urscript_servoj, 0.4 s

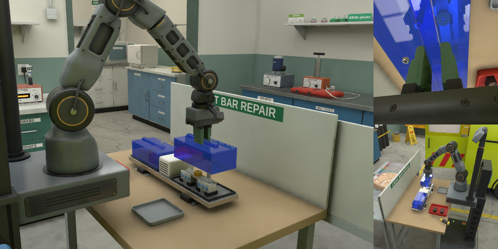R joints 11 20 117 1 43 78, 451 -72 198, 1 1 -100, -100 -1 -1, 15. Torso joints 581. Base. Camera -241 -952 513, 57 79 -23, 81 -58 2
servoj([0.1847, 0.3489, 2.0433, 0.0135, 0.7426, 1.3649])
rq_move(213)
set_torso([0.581])
set_base([0.000, 0.000, 0.0000])

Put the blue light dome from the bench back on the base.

servoj([0.1925, 0.4537, 2.0841, 0.0001, 0.5969, 1.3675])
rq_move(228)
